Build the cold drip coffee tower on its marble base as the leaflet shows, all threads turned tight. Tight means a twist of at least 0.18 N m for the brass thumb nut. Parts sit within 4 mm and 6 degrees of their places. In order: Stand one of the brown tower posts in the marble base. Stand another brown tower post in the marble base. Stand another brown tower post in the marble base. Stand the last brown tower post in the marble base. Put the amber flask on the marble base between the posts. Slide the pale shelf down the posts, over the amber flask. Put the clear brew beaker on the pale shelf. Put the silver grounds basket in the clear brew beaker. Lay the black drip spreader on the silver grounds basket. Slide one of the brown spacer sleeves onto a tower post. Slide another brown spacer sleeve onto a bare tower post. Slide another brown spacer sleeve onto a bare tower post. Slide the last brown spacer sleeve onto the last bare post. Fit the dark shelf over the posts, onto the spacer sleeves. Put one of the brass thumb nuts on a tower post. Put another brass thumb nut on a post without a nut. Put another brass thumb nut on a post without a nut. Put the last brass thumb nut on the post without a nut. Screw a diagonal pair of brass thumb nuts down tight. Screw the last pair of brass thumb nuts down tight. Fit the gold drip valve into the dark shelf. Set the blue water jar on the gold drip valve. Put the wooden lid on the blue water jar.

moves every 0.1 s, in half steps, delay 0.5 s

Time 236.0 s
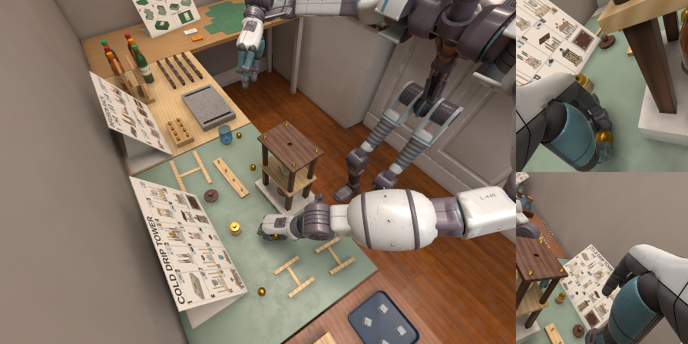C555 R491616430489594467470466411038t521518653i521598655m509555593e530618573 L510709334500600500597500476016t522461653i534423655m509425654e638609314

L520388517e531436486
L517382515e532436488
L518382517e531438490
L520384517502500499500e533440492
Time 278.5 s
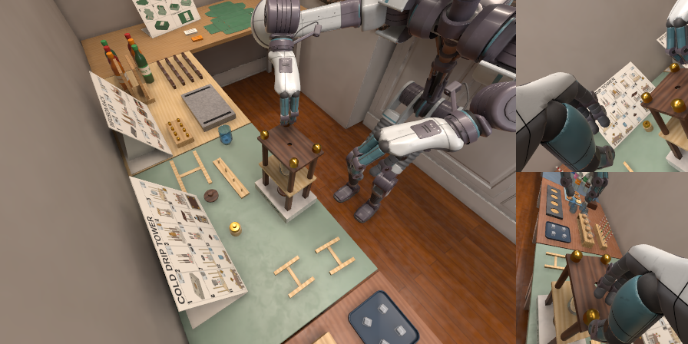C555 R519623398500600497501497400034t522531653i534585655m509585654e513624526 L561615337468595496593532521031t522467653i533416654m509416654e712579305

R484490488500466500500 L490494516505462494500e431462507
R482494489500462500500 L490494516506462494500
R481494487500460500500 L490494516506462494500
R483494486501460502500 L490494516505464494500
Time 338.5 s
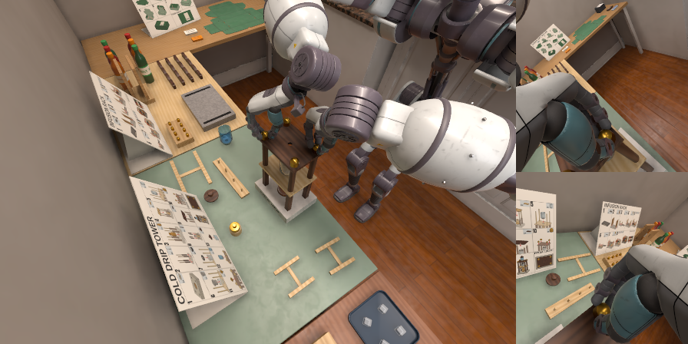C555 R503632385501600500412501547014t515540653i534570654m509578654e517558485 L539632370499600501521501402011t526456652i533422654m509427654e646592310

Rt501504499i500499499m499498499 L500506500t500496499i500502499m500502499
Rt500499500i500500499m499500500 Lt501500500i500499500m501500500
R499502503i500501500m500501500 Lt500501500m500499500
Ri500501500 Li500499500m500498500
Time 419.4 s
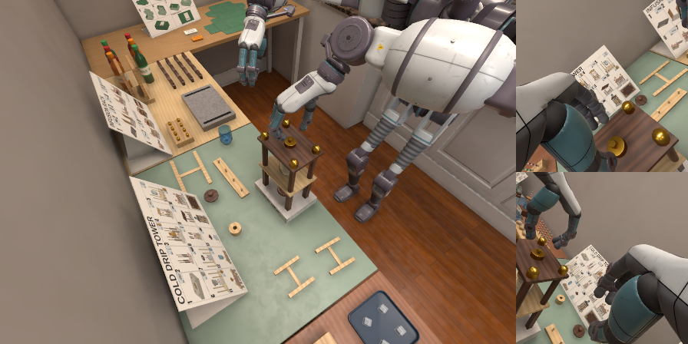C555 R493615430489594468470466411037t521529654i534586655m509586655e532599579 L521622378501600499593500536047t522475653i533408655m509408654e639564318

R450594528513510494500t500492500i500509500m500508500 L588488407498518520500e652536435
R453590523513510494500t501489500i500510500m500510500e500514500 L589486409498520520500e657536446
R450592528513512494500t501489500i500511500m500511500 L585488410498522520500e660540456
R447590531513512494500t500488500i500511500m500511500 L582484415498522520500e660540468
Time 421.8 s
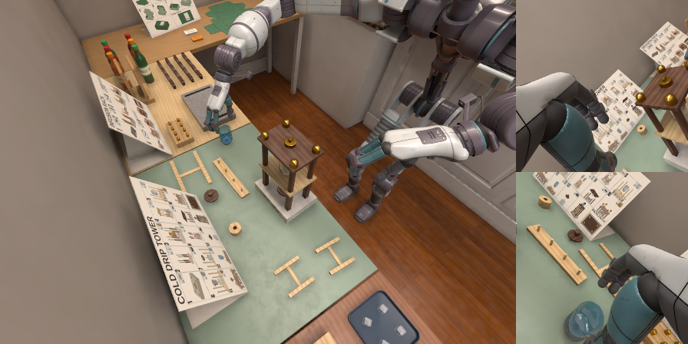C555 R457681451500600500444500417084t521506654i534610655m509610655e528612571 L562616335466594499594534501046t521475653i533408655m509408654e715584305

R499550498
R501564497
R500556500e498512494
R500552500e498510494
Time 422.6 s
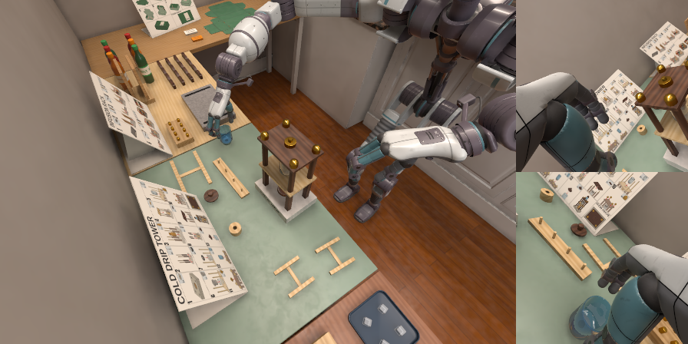C555 R457690451500600500445500417084t521506654i534610655m509610655e528615570 L561616335466594499594534501046t521475653i533408655m509408654e715584305

Ri500499500m500498500
Rt500504500i500496500m500495500
hold
Ri500496500m500495500
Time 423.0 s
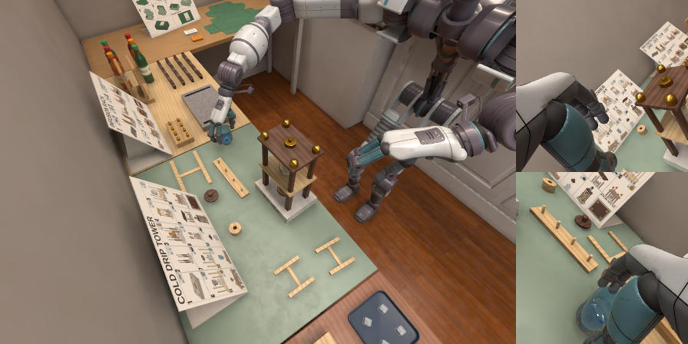C555 R457698451500600500444500417084t521506654i534610655m509610655e527617569 L561616335466594499594534501046t521475653i533408655m509408654e715584305

Rt500503500i500496500m500495500
Rt500503500i500496500m500495500
Rt500503500i500495500m500495500
Rt500503500i500495500m500495500
Rt500504500i500495500m500495500
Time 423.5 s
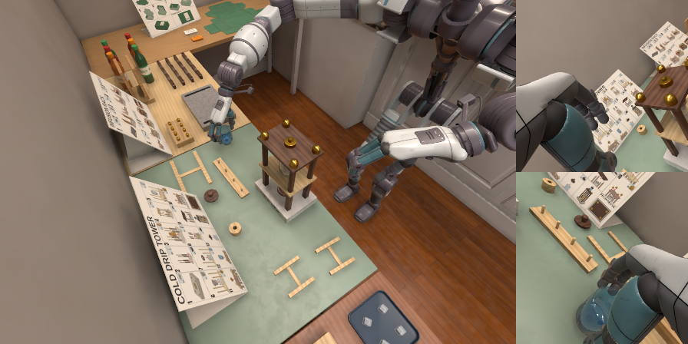C555 R457698451500600500444500417077t521509654i534607655m509606655e527617569 L561616335466594499594534501046t521475653i533408655m509408654e715584305

Ri500495500m500495500
Rt500504500i500495500m500494500
Rt500504500i500495500m500494500
Rt500504500i500494500m500494500
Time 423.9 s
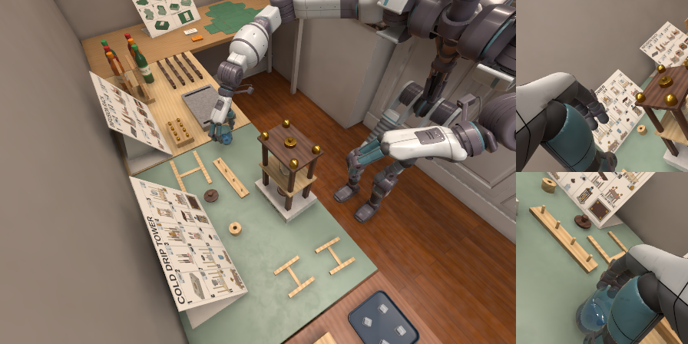C555 R457698451500600500444500417068t522512654i534601655m509600655e527617569 L561616335466594499594534501046t521475653i533408655m509408654e715584305

Rt500505500i500494500m500498500
Rt500505500i500494500m500500499
Rt500500499i500494500
Rt500505499i500497499m500496499
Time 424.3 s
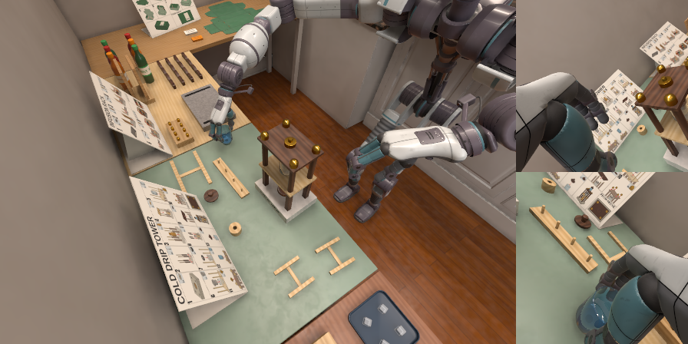C555 R457698451500600500444500417057t522516654i534595655m509593655e527617569 L561616335466594499594534501046t521475653i533408655m509408654e715584305

Rt501513498i499494498m499492498
Rt502521497i499492498m499490498
Rt502522497i499491498
Rt501522497i499490498m500490498
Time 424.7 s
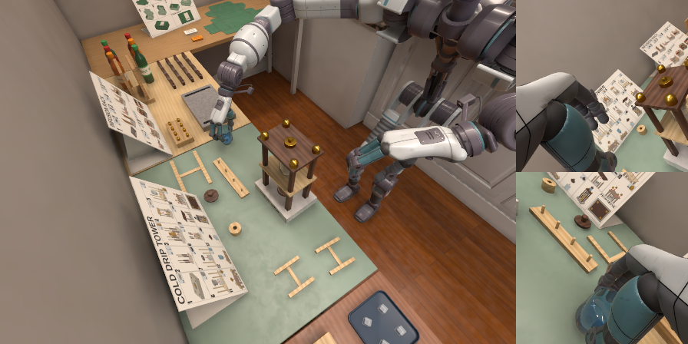C555 R457698451500600500444500417051t522519654i534590655m509591655e527617569 L561616335466594499594534501046t521475653i533408655m509408654e715584305

hold
hold
hold
hold
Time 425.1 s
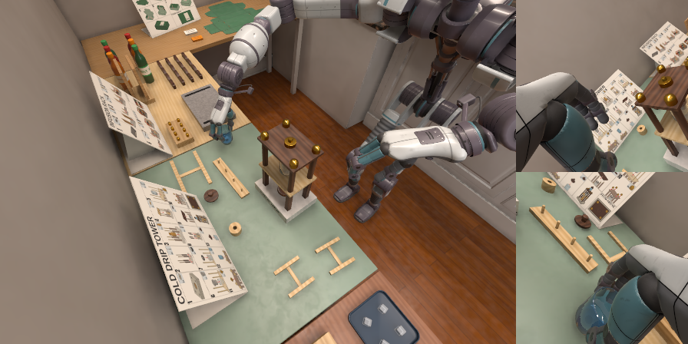C555 R457698451500600500444500417048t522520653i534588654m509589654e527617569 L561616335466594499594534501046t521475653i533408655m509408654e715584305

hold
R502500499
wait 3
R506464494
R516428484
R529404466500502500500
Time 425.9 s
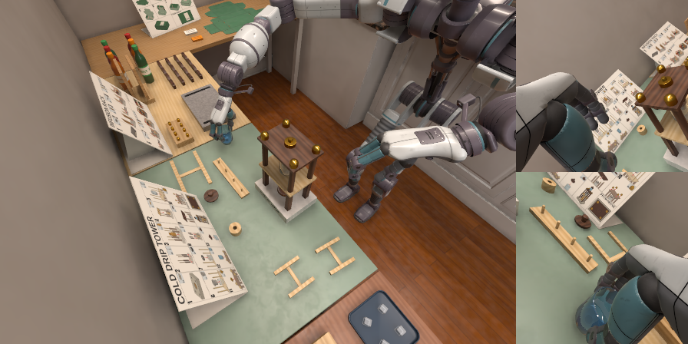C555 R457698451500600500444500417047t521521653i534588654m509589654e527617569 L561616335466594499594534501046t521475653i533408655m509408654e715584305

R542410453
R547412443500502500500
R547412443500502500500e486478483
R548412445500502500500
R548412445
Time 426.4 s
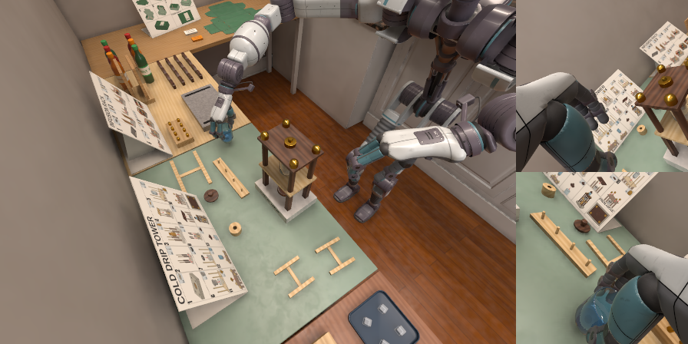C555 R458691450500600500444500417047t521521653i534588654m509589655e528615570 L561616335466594499594534501046t521475653i533408655m509408654e715584305

R550414444499502498500
R549412443
R549412443500502500500e477478459
R549414443500502500500e475474455
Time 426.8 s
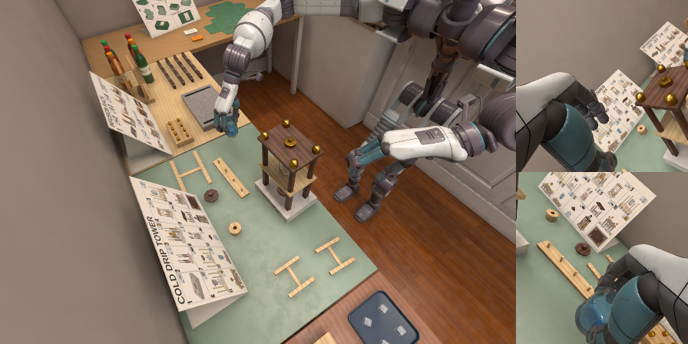C555 R467674440500600500443500418047t521521653i534588654m509589655e526612568 L561616335466594499594534501046t521475653i533408655m509408654e715584305

R548412445t503521496m500489496
R548412445502502499500
R548412445
R549414443500502500500
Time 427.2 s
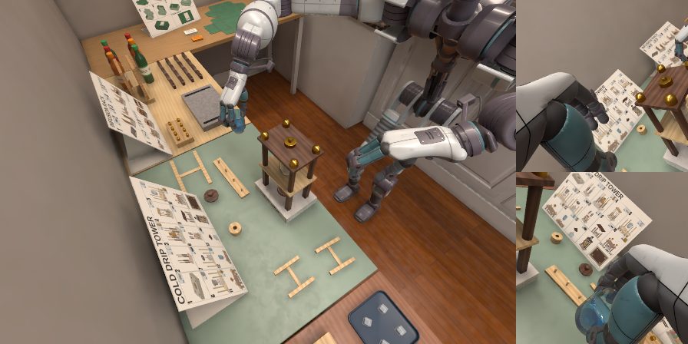C555 R477656429500600500442500419047t521521653i534588654m509589655e522609562 L561616335466594499594534501046t521475653i533408655m509408654e715584305

R549412443e478464436
R550414440500502500500e478458431
R554420437e479462427
R557432434500502500500e481466420
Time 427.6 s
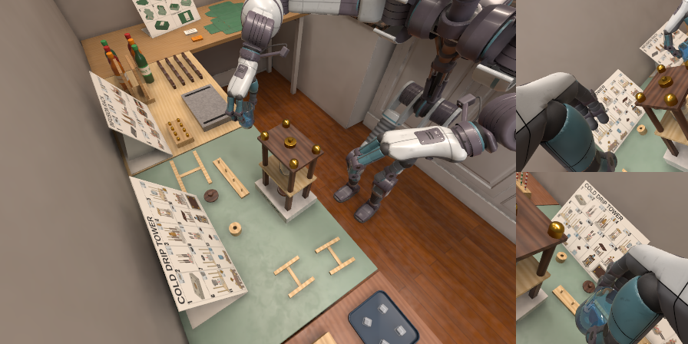C555 R487639418500600500441500420047t522521653i534588654m509589654e517604552 L561616335466594499594534501046t521475653i533408655m509408654e715585305

R557450429e484470417
R558462425500502500500e487474412
R561482420e490478409
R563496419500502500500
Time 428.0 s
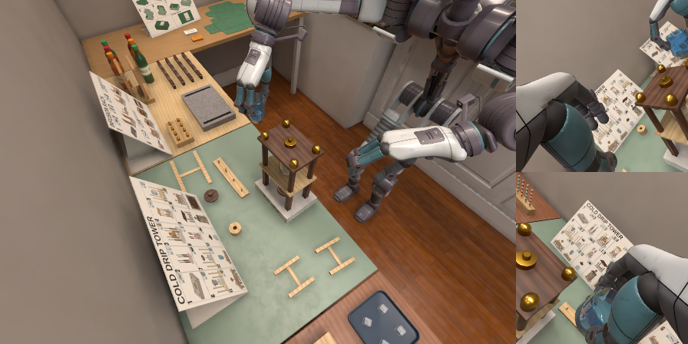C555 R497622407499600500440499420047t522521653i534588654m509588654e513597540 L561616335466594499594534501046t521475653i533408655m509408654e715584305

R554512431500502500500
R540522448
R521520472t500521497i498490498
hold
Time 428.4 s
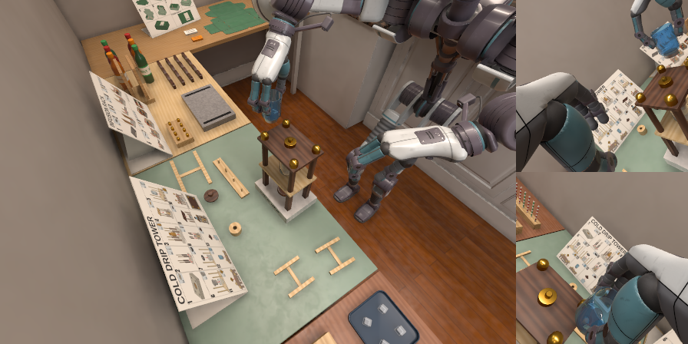C555 R509610393500600500439500421047t522521653i534588654m509588654e510591523 L561616335466594499594534501046t521475653i533408655m509408654e715584305

hold
hold
hold
R501508497502500499500
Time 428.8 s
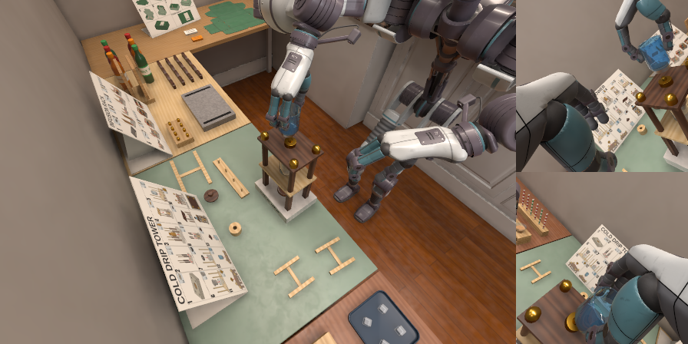C555 R520612379500600500438500422047t523521653i534588654m509588654e509590508 L562616335466594499594534501046t521475653i533408655m509408654e715584305

R503516497
R504520499502500499500
R503516501
R501514502
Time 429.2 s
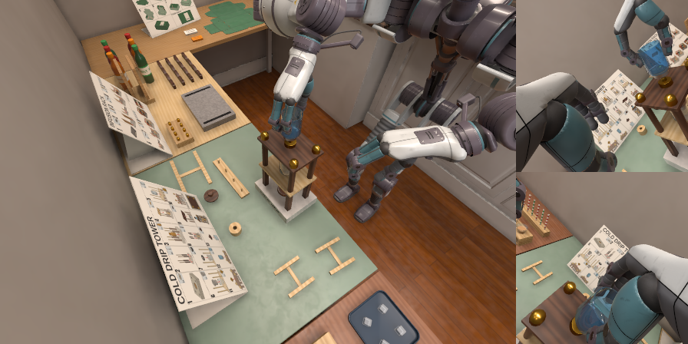C555 R520613378500600500438500422047t522520653i534588654m509588654e509591507 L561616335466594499594534501046t521475653i533408655m509408654e715584305

R500514500
hold
L500500500
R500502500
